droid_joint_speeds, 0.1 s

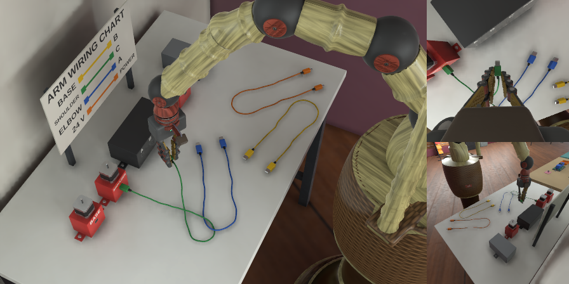R joints -34 40 29 76 1 34 40, 567 362 907, 1 1 -100, -13 -99 -1, 15. Torso joints 359. Base. Camera -297 932 2338, 46 -39 -80, -66 -75 -1

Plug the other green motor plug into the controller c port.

[0.35, 0.06, 0.02, -0.04, 0.01, -0.06, -1.64, 1.00, 0.000, 0.000, 0.000, 0.00]
